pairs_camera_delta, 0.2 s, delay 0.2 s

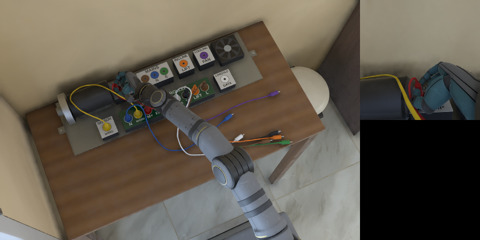R -212 -107 1491, -78 26 57, -7 -94 33, 3, tips 15 28 91, 15 48 92, 5 38 52. Base. Camera 1424, -1 -35 -94

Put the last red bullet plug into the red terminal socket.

position x=+2 y=+2 z=+6 grip=-3 thumb thumb_x=+1 thumb_y=+10 thumb_z=-6 index index_x=+2 index_y=-10 index_z=-6 middle middle_x=+0 middle_y=+0 middle_z=+0
